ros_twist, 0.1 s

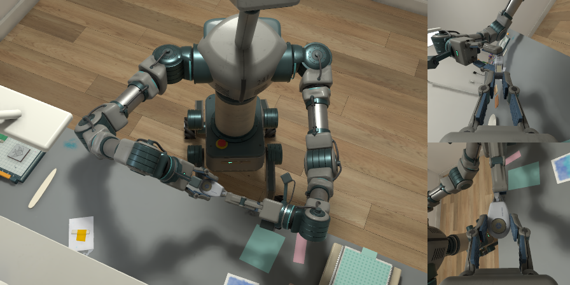R 588 -118 176, -3 69 -73, 81 -41 -42, 41. L 622 -54 170, -41 -91 -12, -34 27 -90, 13. Base. Camera 1230 -123 1361, -55 2 -84, 2 100 0

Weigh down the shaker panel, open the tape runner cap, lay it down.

right_twist: {linear: {x: 0.000, y: 0.000, z: 0.000}, angular: {x: 0.00, y: 0.00, z: 0.00}}
right_gripper: {position: 0.031}
left_twist: {linear: {x: -0.005, y: 0.003, z: 0.002}, angular: {x: 0.10, y: -0.04, z: 0.27}}
left_gripper: {position: 0.010}
cmd_vel: {linear: {x: 0.000, y: 0.000}, angular: {z: 0.00}}
